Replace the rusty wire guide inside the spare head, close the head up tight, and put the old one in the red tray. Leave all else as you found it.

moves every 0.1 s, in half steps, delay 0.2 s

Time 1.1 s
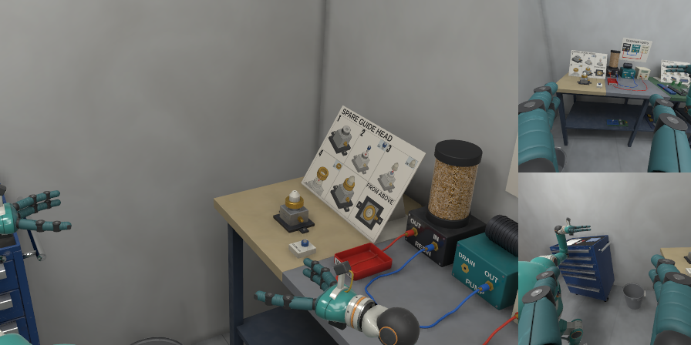C527 R518681491424507564564512576126t500425646i512574647m488574647e552749438 L391677548590507543543494410126t500575645i512426647m488426647e300736520

hold
R500496500 L500496500
R500486498e502484481 L500486498e500488498
R500474498e502468471 L500474498e499474496
R498462498e502456471 L499462496502500500500e497464496
R498454498502500500500e503450477 L498454498e498456498
R500448498e504444481 L500448500e498448498
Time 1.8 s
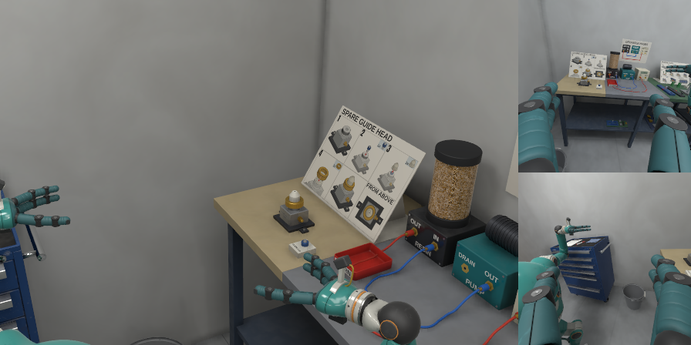C527 R518677491423507564564512576126t500425646i512574647m488574647e552745434 L391673548590507543543494410126t500575645i512426647m488426647e300733520

R500448498e501444485 L500450498e497448496
R500454498e498450488 L500454498e497454495
R500456500e498452488 L498454498e497454495
R500458500e498454488 L500458500502500500500e496458493
R500458498502500500500e496454489 L500458498e496460493
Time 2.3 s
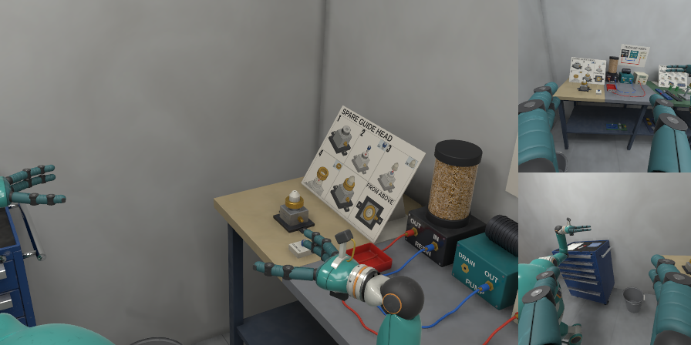C527 R517663490423506564564511576126t500425646i512574647m488574647e553730429 L391659547590507542543494410126t500575645i512426647m488426647e299720520

R500456498e496454489 L500456498e496458491
R500456498e494452489 L500456498e496456491
R500456498e494450489 L500456498e496454489
R500458498e491454487 L498458498e495456485
R500458498e491452486 L498458498e494456483
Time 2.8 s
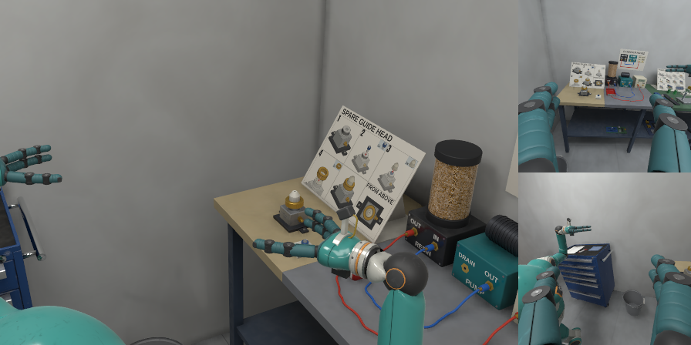C527 R517650489423506564564510576126t500425646i512574647m488574647e552717426 L391646546590506542543495410126t500575645i512426647m488426647e298707518

R500456500e491448486 L500456500e493452483
R500462502e489452484 L500464502e492456481
R503472504e486460482 L503472504e491460477
R503484505498502500500e482468483 L503482505498500500500e493468477
R504498509496502501500e489482488 L504498509496500501500e497482486
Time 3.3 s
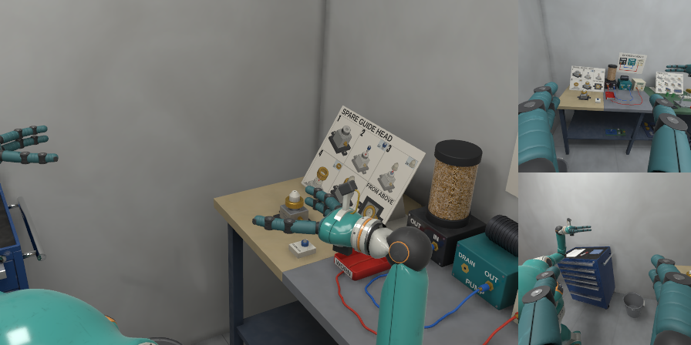C527 R517639489423506564564510576126t500425646i512574647m488574647e549703423 L391635546590506542543495410126t500575645i512426647m488426647e296694513

R504504509e496494493 L504506509
R503508505498500500500
hold
hold
L497496496
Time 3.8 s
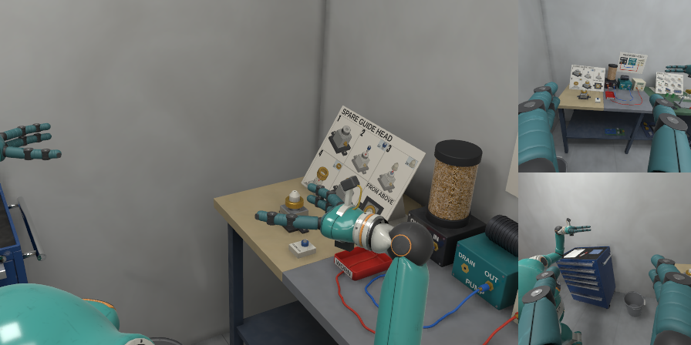C527 R518639491423507564564512576126t500425646i512574647m488574647e547699420 L392635548590507542543493410126t500575645i512426647m488426647e296690510

E500567
hold
hold
hold
hold
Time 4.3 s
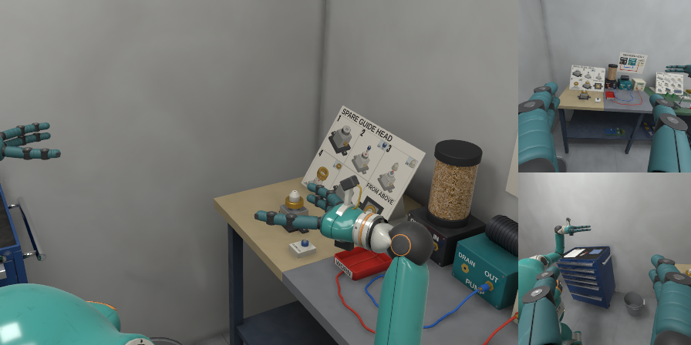C527 R518639491424507564564512576126t500425646i512574647m488574647e547699420 L392635548590507542543494410126t500575645i512426647m488426647e295690510

hold
R500498500 E492509
E471532
E445562
E426584
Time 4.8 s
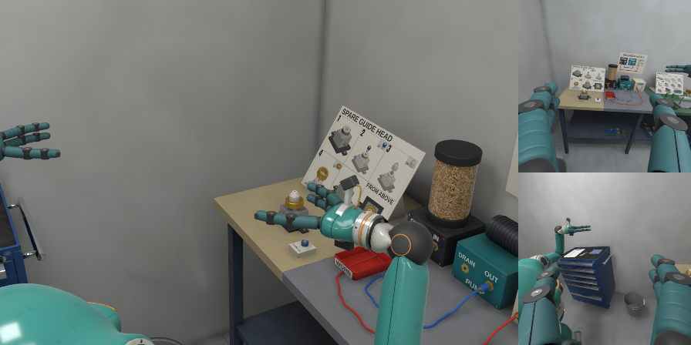C527 R518639491424507564564512576126t500425646i512574647m488574647e547699420 L391635548590507542543494410126t500575645i512426647m488426647e295690510

E424585
E443564
hold
hold
hold
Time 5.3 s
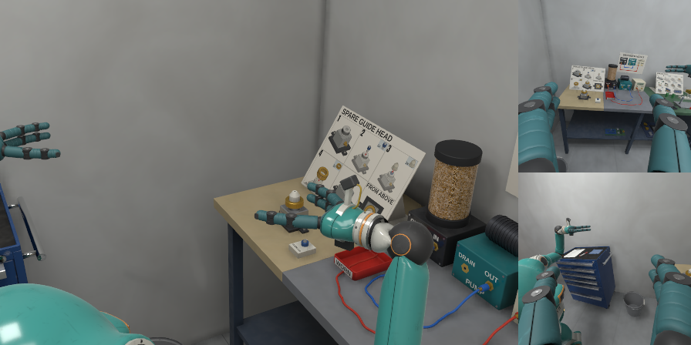C527 R518639491424507564564512576126t500425646i512574647m488574647e547699420 L391635548590507542543494410126t500575645i512426647m488426647e295690510

hold
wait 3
B502501499
B508503496
B516506493
L502502506498500501500 B525509489
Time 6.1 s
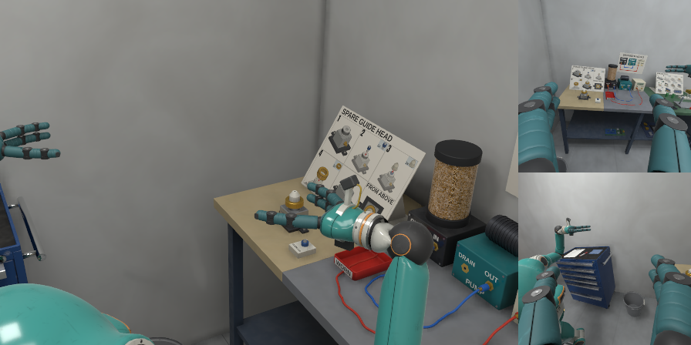C527 R518639491424507564564511576126t500425646i512574647m488574647e547699420 L392634548590507542543494410126t500575645i512426647m488426647e296690511

B533512486
B539514483
B545516480
L500500503 B551518477
B556520475
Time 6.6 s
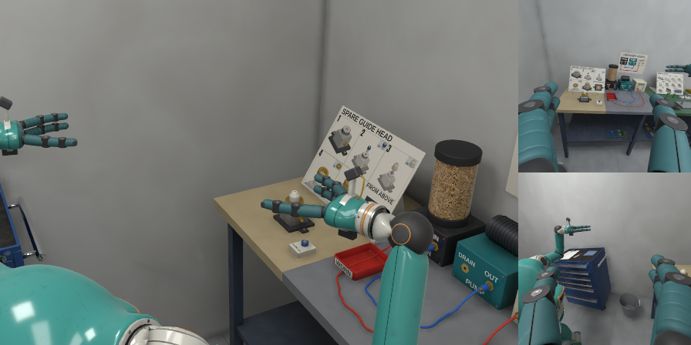C527 R522639502427507568568511573126t500425646i512574647m488574647e548699430 L398634564592507538539493408126t500575645i512426647m488426647e300689531

B559521473
B562522472
B564522471
B565522471
B565523471
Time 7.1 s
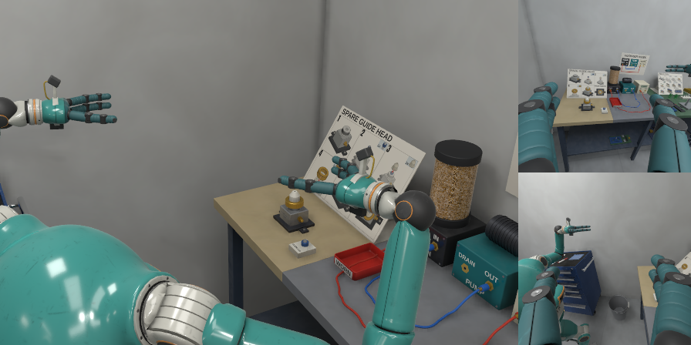C527 R532639524434507575575511565126t500425646i512574647m488574647e550699449 L415634598595507529529493405126t500575645i512426647m488426647e314689575

B563522472
B561521473
B558520474
B553519476
B547517479
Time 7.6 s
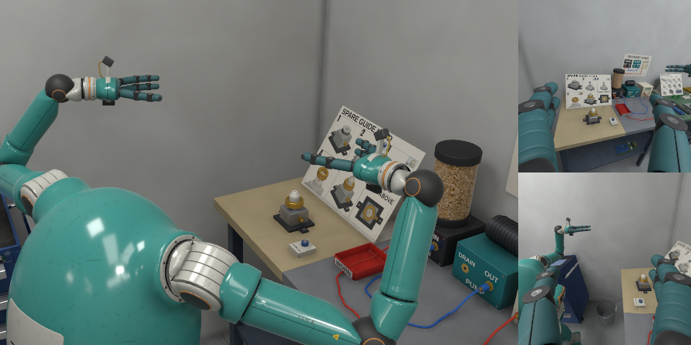C527 R545639548442507581581511557126t500425646i512574647m488574647e556699471 L437635635598507518519493402126t500575645i512426647m488426647e335689622

B542515481
B535513484
B528510487
B520508491
B512505495
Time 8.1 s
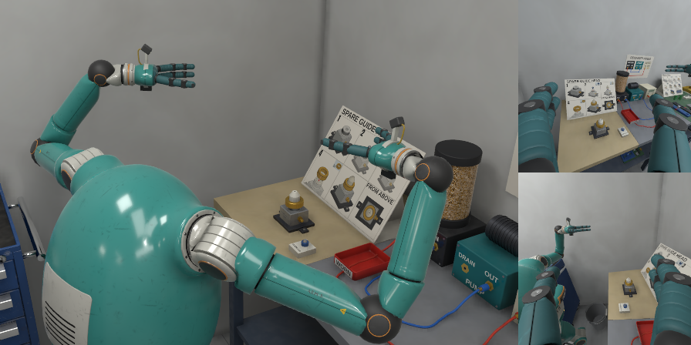C527 R556639562448507585585511551126t500425646i512574647m488574647e561699487 L455635657599507511511493401126t500575645i512426647m488426647e353689654

hold
hold
hold
hold
hold
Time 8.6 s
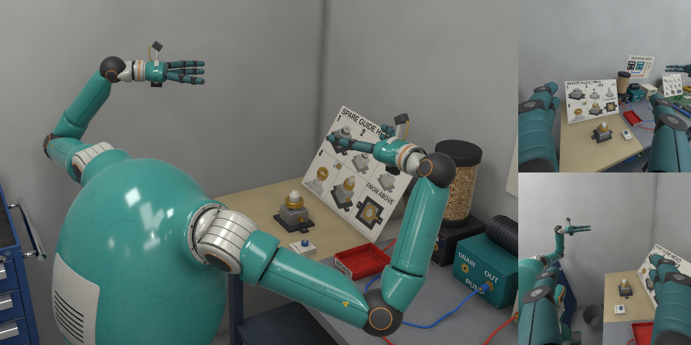C527 R560639567450507586587511549126t500425646i512574647m488574647e563699490 L461634664599507509509493401126t500575645i512426647m488426647e358689661

hold
hold
R500502500t500501500i500499500m500499500 L501500498502500501500t500499500i500501500m500501500
R498512506493502500500t500509500i500491500m500491500 L508508499511500505500t500491500i500509500m500509500
R494526515483504500500t500512500i500488500m500488500 L516518499525502511500t500488500i500512500m500512500
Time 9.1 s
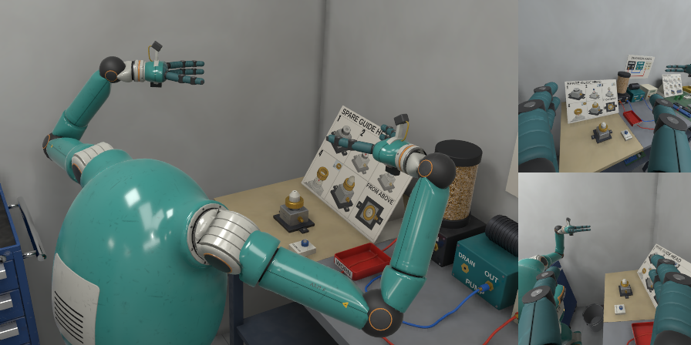C527 R560639567450507587587511549126t500425646i512574647m488574647e563699490 L461634664599507509509493401126t500575645i512426647m488426647e358690661

R487546525471508499500t500511500i500489500m500489500 L528532496546506519500t500489500i500511500m500511500
R482564534461512499500t500508499i500490499m500490499 L540546492564508527500t500492500i500511500m500511500
R480576540455516497500t500506500i500489500m500489500 L547552490574512534500t500493500i500511500m500511500
R479580542452520497500t500506500i500489500m500489500 L551556491579516538500t500494500i500511500m500511500
R479580542455524497500t500506500i500488500m500488500 L551558491579522538500t500494500i500511500m500511500
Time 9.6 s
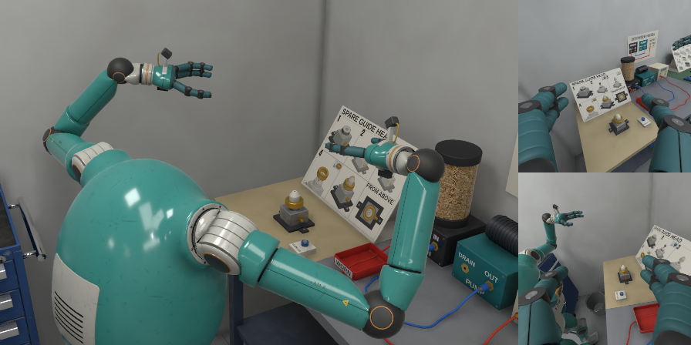C527 R557649572455525586589520541104t500439646i512559647m488559647e562696486 L467642663598519509504527404104t500562646i512440647m488440647e358684663

R479578542458526496500t500507500i500489500m500489500 L550556492576526536500t500494500i500511500m500511500
R485562534466522495500t500508500i500489500m500489500 L539546494559522528500t500493500i500504500m500504500
R488546526475518497500t500508500i500488500m500488500 L530534497543518522500t500492500i500504500m500504500e508424493
R489540522481516496500t500509500i500488500m500488500e508476513 L524526498535516520500t500491500i500503500m500503500e526466509
R489540522481514496500t500509500i500488500m500488500e507492510 L524526498533518519500t500500499e548512533
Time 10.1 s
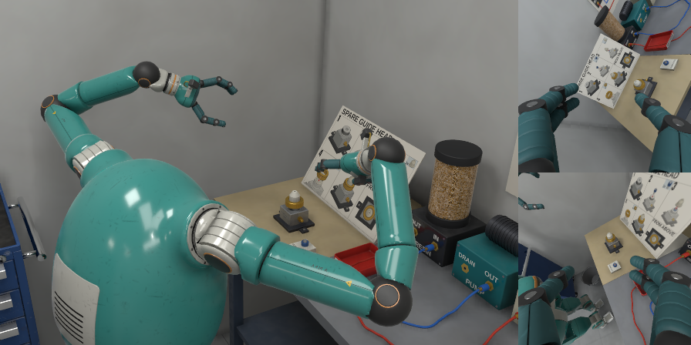C527 R552671583474559576595528511077t500448646i512543647m488543647e563682481 L480657661590543512470578446079t500552646i512456647m488456647e359660663

R486552529476520495500t500509500i500488500m500488500e513472529 L535538496544526525500t500502500i500501500m500501500e575536550
R482568539469528492500t500511500i500487500m500487500e522468548 L545550493558534533500t500498500i500501500m500501500
R481582543467534491500t500512500i500494500m500494500e527484579 L551558491563542539500t500495500
R481576543468536486500t500512500i500495500m500495500e524496602 L554552490565548540500
R479580542471538486500t500513500 L554560490561552542500t500498500i500502500m500502500
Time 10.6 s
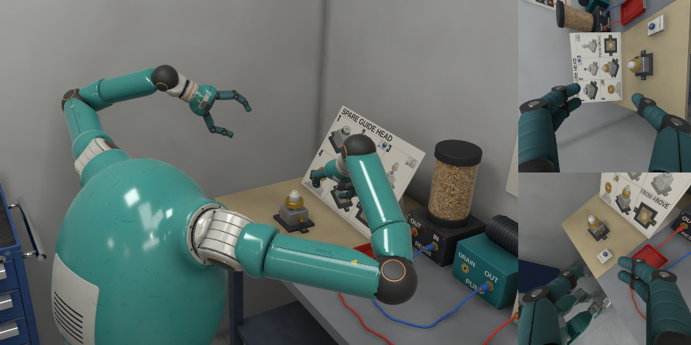C527 R548686591490577563596524487046t500462646i512525647m488525647e567675488 L489668660580558514443582490073t500548646i512458647m488458647e375662672

R479574542475536484500t500504499i500495499m500495499 L551558491558554540500t500490499i500509499m500509499
R482560531479528487500t500501500i500499500m500499500 L553558492555558540500t500498500i500501500m500501500
R487538521489520492500t500504499i500497499m500497499 L553558492553560543500i500498500
R496520509495510496500t500512497i500493498m500493498 L554558490548564543500t500504500i500496500m500496500
R499510504497504498500t500504500i500501500m500501500 L554558490544566542500
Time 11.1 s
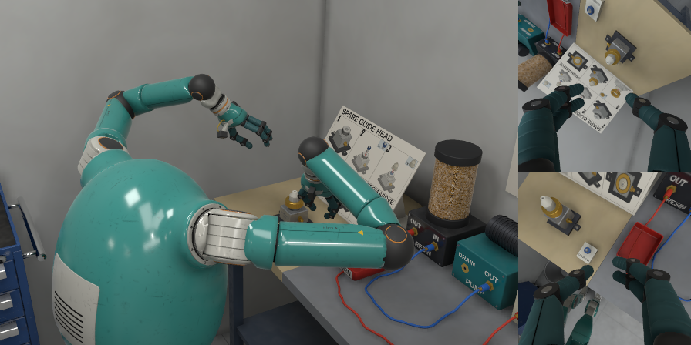C527 R544706601518590540588503453027t500475645i512519647m488519647e571677517 L503684657562577516433541562058t500538645i512463646m488463646e404665679

L552554493538568543500
Ri500504501m500504501 L547548497531570542500
L541540505522570541500
L536532512514570538500
L532526514507572538500
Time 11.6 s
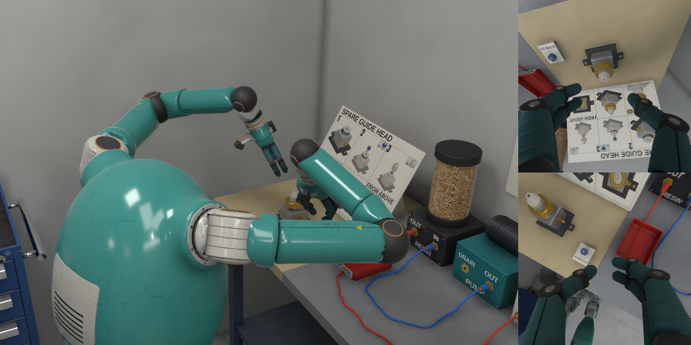C527 R543709603522591536586500449022t500480645i512519646m488519646e570678522 L517700655537591517481490598066t500542645i512459647m488459647e429664675

L531524515503572537500
L531524515499570532500
L529522514494566528500
L522516511495550521500
L514510508496532512500
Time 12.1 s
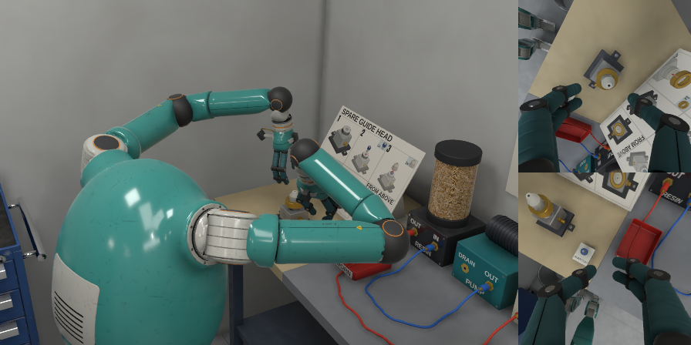C527 R543709603522591536586500449022t500480645i512519646m488519646e570678522 L525708659511599505551490586066t500542645i512459647m488459647e447663668

L506506505498518506500
L503504502500508503500
hold
hold
hold
